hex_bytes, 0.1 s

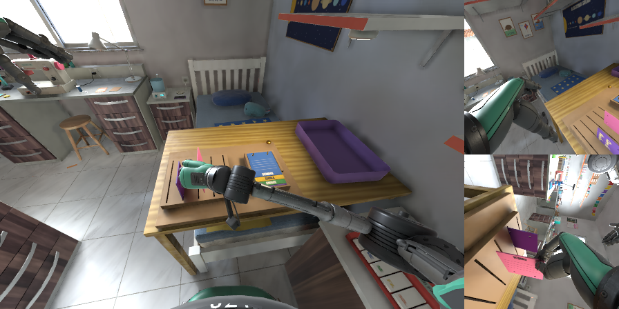R -113 382 322, -14 56 81, -99 -2 -16, 0, tips 15 38 124, 24 49 125, 6 50 125, -10 41 57, -21 39 52. L -401 99 375, 41 87 26, -4 30 -95, 96, tips 15 12 123, 21 -106 124, 4 -106 125, -13 -107 122, -28 -104 102. Base. Head -2 41. Camera 555, 0 69 73, 100 0 0

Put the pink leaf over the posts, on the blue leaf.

7DC77381287481C6F0FFF800800800800800800800800800800800800800800800800800800800800800000800800800800800800800800800800800800800800800800800800800800
